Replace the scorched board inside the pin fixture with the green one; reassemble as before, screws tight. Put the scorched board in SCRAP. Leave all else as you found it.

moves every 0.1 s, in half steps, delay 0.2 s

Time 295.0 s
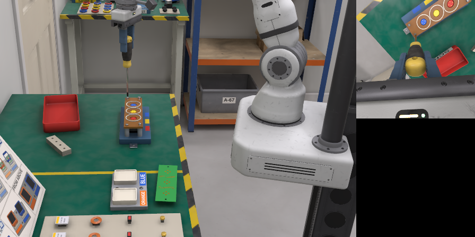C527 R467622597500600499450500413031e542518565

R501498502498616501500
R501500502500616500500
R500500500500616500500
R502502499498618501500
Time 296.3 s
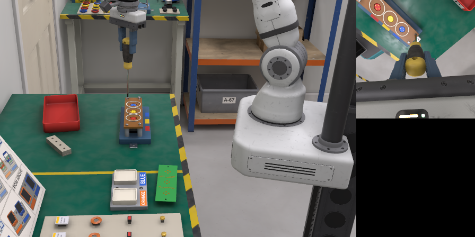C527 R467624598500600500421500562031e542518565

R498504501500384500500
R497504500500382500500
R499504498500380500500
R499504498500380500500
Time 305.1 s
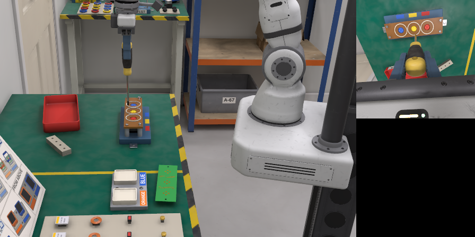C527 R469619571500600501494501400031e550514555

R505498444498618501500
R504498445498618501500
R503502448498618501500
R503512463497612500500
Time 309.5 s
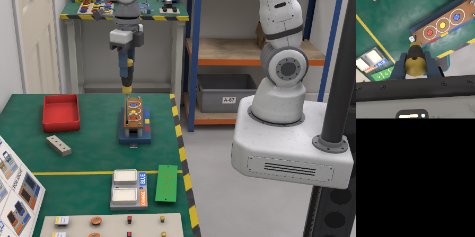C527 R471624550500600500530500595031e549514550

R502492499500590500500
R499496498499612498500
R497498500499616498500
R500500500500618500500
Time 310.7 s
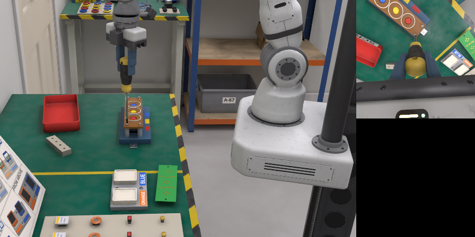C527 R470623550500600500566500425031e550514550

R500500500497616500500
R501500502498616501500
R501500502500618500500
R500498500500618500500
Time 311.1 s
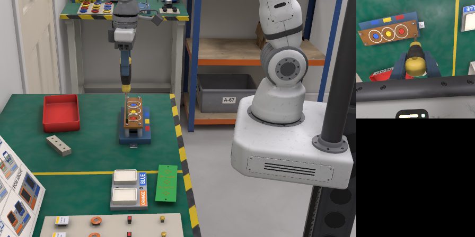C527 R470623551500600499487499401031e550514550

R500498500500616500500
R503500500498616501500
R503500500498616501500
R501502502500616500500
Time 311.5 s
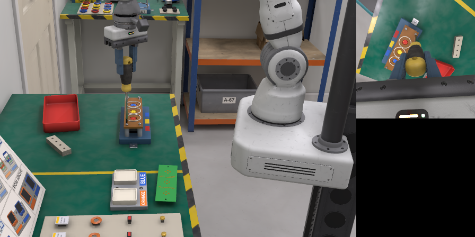C527 R470623551500600500416500445031e550514550

R500504500500610500500
R500508500500570500500
R502510499498526501500
R501508502
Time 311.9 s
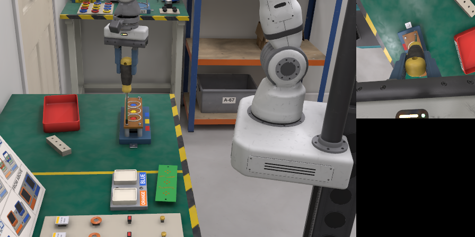C527 R471623551500600500403500522031e550514550

R500506500500500500500
hold
hold
R500506500500450500500
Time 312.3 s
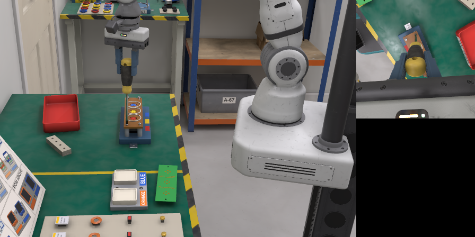C527 R471624551500600500404500527031e549514550

R500506500500402500500
R499506498500384500500
R499506498500382500500
R499506498500380500500
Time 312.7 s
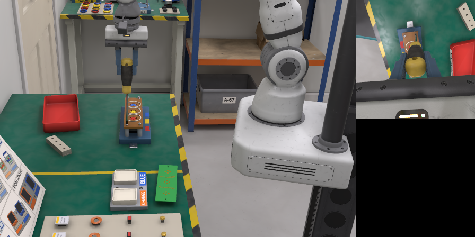C527 R471624551500600500401500483031e549514550

R499506498500380500500
R500506497500382500500
R500506497500382500500
R500506497500380500500
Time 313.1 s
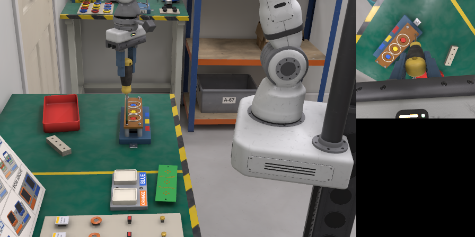C527 R470624551500600500448500414031e549514550

R500506497500380500500
R500506497500382500500
R500506497500382500500
R502506499500380500500
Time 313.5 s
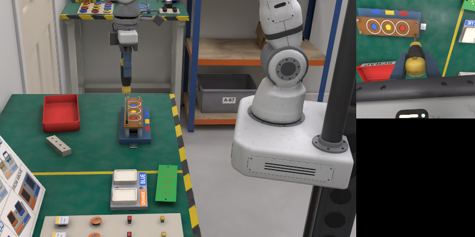C527 R470624551500600500531500405031e549514550

R503506498502380499500
R503506498502382499500
R502506499502382499500
R503506500500380497500
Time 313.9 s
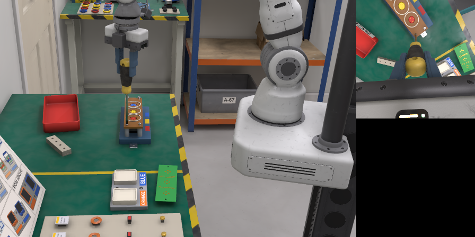C527 R471624550499600500592501461031e549514550

R503506500500380497500
R503506500500380500500
R503506500500380500500
R501506502502382499500
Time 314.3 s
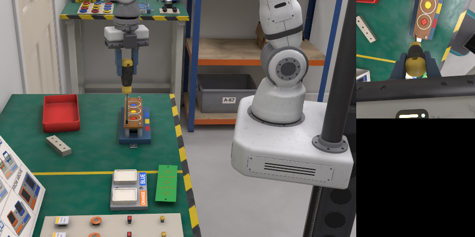C527 R471624550500600500589500545031e549514550

R501504502502390499500
R501498502502428499500
R501492502500480500500
R500488500499542498500
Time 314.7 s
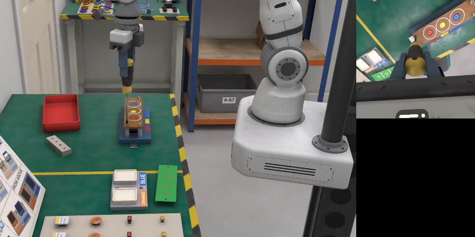C527 R471624550500600500530500595031e550514550

R500492500499590498500
R499498498500612500500
R499500498500616500500
R502498499500616500500
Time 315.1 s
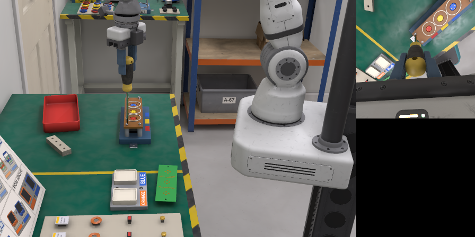C527 R471622550500600500565500576031e550514550

R500498500500616500500
R499500498500616500500
R499500498498616501500
R498500501498616501500
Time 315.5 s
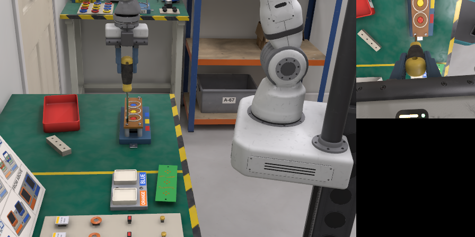C527 R471622550500600500600500501031e550514550

R500498503499618498500
R498500501499618498500
R498500501500616500500
R500500500498616501500
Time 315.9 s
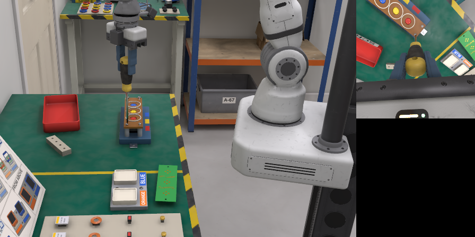C527 R471622550500600500566500425031e550514550

R500498500498616501500
R501500502500616500500
R501500502499616498500
R501500502497618500500
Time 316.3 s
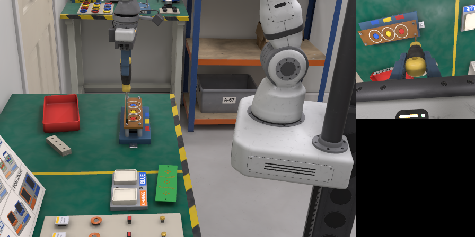C527 R470622550500600500487500401031e550514550

R500498500498618501500
R500498500500616500500
R501500502500616500500
R501502502500616500500
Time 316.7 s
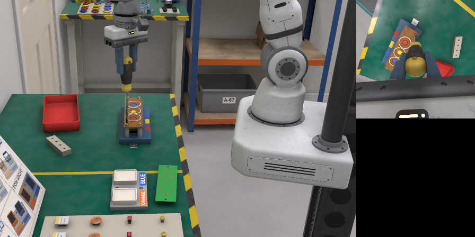C527 R470622551500600500416500446031e550514550

R503504500500610500500
R502508499500570500500
R500512500
R500508500500504500500
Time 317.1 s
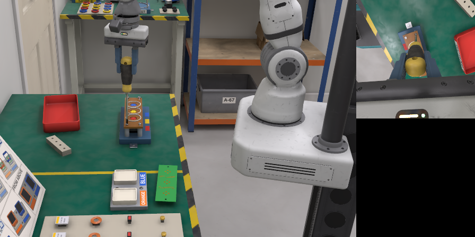C527 R471623551500600500403500522031e550514550

hold
R500506500
hold
R500506500500490500500
R500506500500452500500
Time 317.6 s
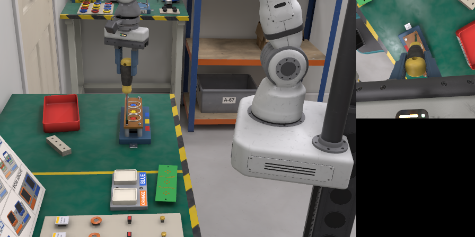C527 R471624551500600500404500527031e549514550

R500506500500408500500
R497506500500386500500
R499506498500382500500
R499506498500382500500
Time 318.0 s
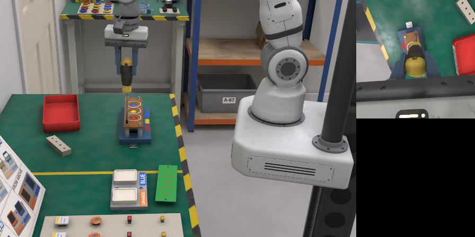C527 R471624551500600500400500494031e549514550

R499506498500380500500
R499506498500380500500
R500506497500380500500
R500506497500382500500
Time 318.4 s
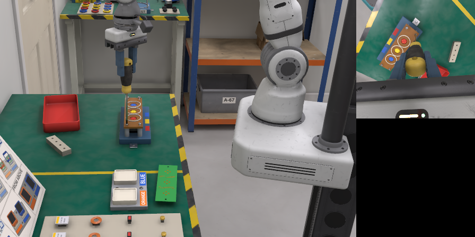C527 R470624551500600500439500421031e549514550

R500506497500382500500
R500506497500380500500
R500506497500380500500
R502506499499382498500
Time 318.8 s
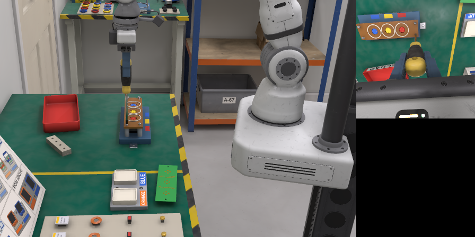C527 R470624550500600500520500402031e549514550

R502506499500382497500
R503506498500380500500
R504506499500380500500
R503506500500380497500
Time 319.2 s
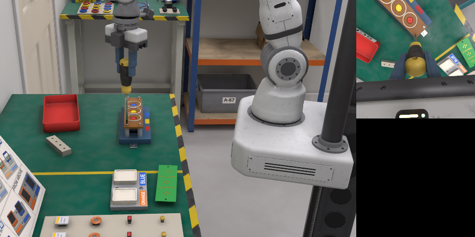C527 R470624550500600500587500451031e549514550

R503504500500382497500
R503504500502382499500
R503504500502380499500
R501504502502380499500
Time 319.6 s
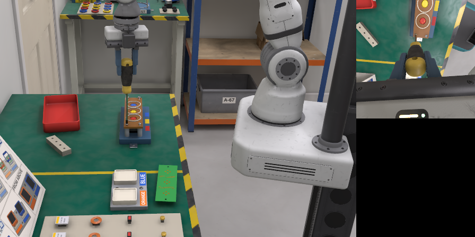C527 R471624550500600500594500535031e550514550

R501504502502390499500
R501498502500430500500
R501490502500480500500
R500488500499540498500
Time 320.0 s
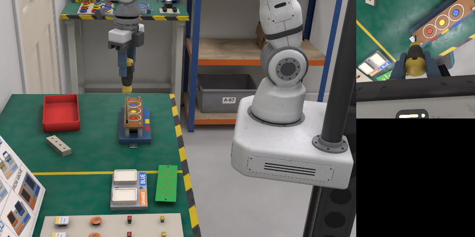C527 R471624550500600500537500593031e550514550

R502492499500588500500
R499498498500612500500
R499498498500616500500
R499500498499616498500
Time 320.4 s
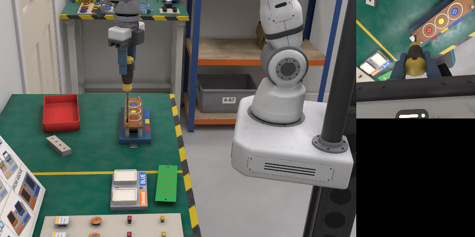C527 R471622550500600500556500583031e551513550

R500500500499616498500
R500500500500618500500
R498498501500618500500
R499498498498616501500
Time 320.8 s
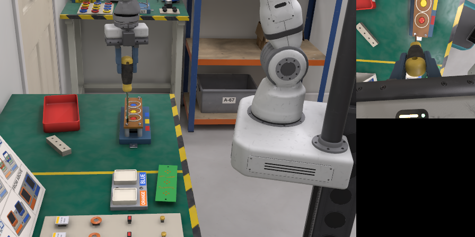C527 R471622550501600500599499513031e550514550

R498500501498616501500
R498500501500616500500
R498500501499616498500
R500500500500616500500
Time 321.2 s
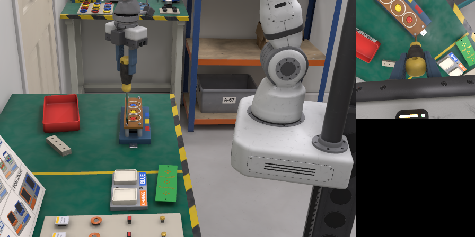C527 R470622550500600500574500433031e550514550

R501500502500618500500
R501498502498618501500
R498500501498616501500
R501500502500616500500
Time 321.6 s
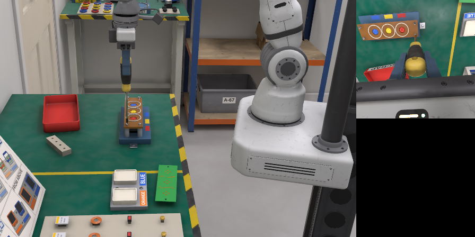C527 R470622550500600500497500400031e550514550

R501500502499616498500
R501498502498618501500
R501500502498618501500
R502502499500616500500
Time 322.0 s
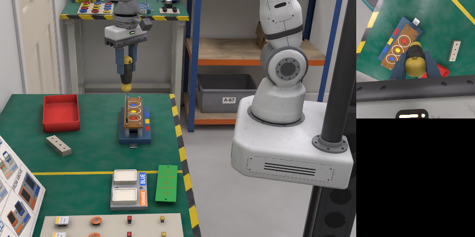C527 R470622551500600500423500437031e550514550

R502504499500608500500
R500508500500568500500
R501510502498526501500
R500508500
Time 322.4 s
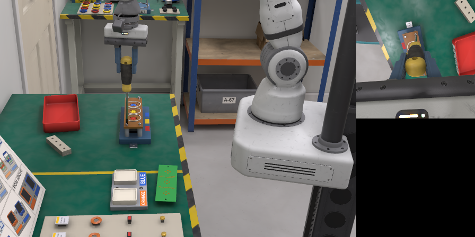C527 R471623551500600500401500515031e550514550

hold
hold
R500506500500452500500
R500506500500404500500
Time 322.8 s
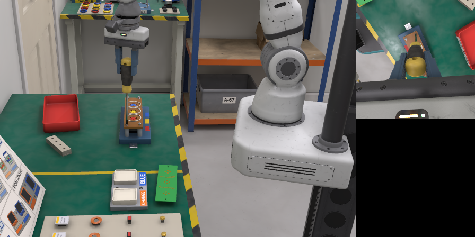C527 R471624551500600500404500527031e549514550

R499506498500384500500
R499506498502382499500
R499506498500380500500
R499506498500380500500
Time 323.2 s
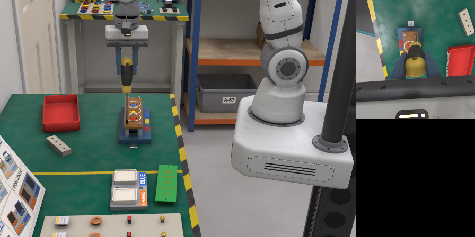C527 R471624551500600500404500473031e549514550

R499506498500380500500
R500506497500382500500
R500506497500382500500
R500506497500380500500
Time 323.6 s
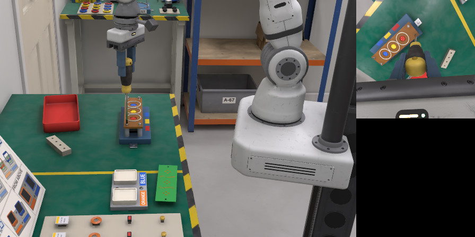C527 R470624551500600500458500409031e549514550

R500504497500380500500
R500504497500380500500
R502504499500382500500
R502504499502382499500
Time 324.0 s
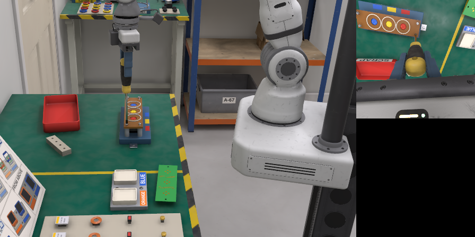C527 R470624550500600500541500409031e549514550

R502504499502380499500
R502504499502380499500
R503504500500382500500
R503504500500382500500
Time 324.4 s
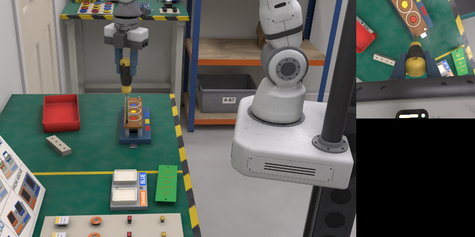C527 R470624550500600500596500472031e549514550

R503504500502380499500
R503504500502380499500
R501504502502380499500
R501504502502390499500
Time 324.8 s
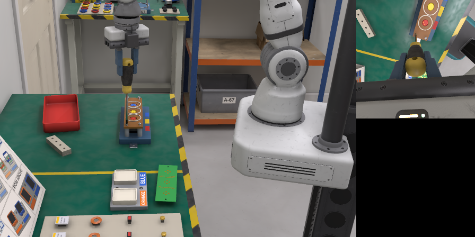C527 R471624550500600500584500554031e550514550

R501496502502430499500
R501490502500480500500
R501488502500540500500
R500492500500588500500
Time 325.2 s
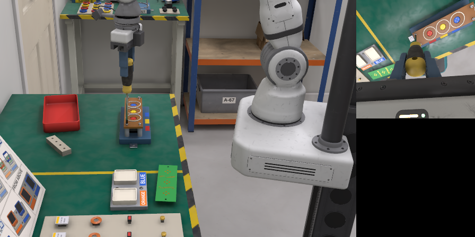C527 R471623550500600500528500596031e550514550

R499498498499612498500
R499500498499616498500
R499500498500616500500
R499498498500616500500
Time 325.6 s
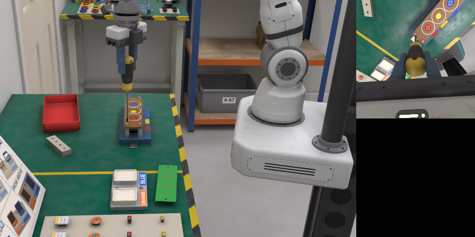C527 R471622550500600500572500569031e551513550

R499498498500618500500
R500500500498618501500
R500500500498616501500
R500500500500616500500
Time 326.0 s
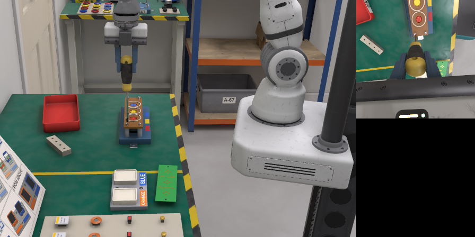C527 R471622550500600500600500491031e550514550

R498500501499616498500
R498500501499616498500
R500498503500618500500
R500498500500618500500
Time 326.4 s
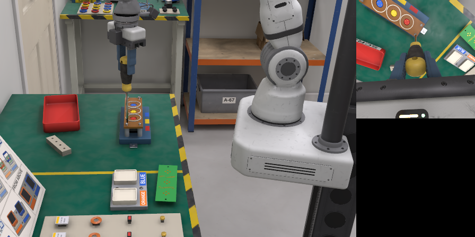C527 R470622550500600500558500419031e550514550

R500500500498616501500
R500500503498616501500
R501500502500616500500
R501500502500616500500
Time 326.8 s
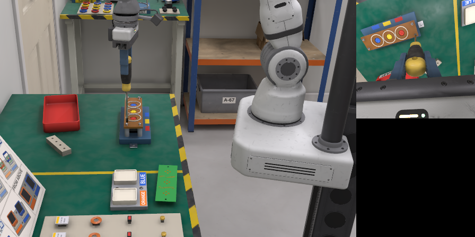C527 R470622550500600500476500403031e550514550

R500500500498616501500
R501500502498618501500
R503500500500618500500
R503504500500608500500
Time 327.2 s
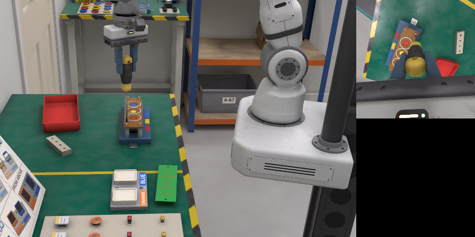C527 R470622551500600500411500454031e550514550

R502508499498568501500
R500510500498526501500
R500508500
R500506500500500500500
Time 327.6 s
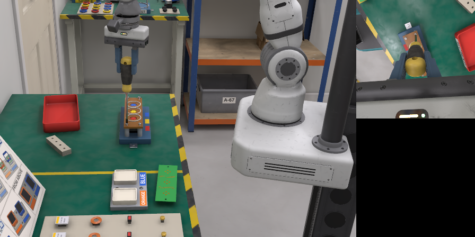C527 R471623551500600500403500525031e550514550

hold
hold
R497506500500452500500
R497504500502404499500
R499504498500384500500
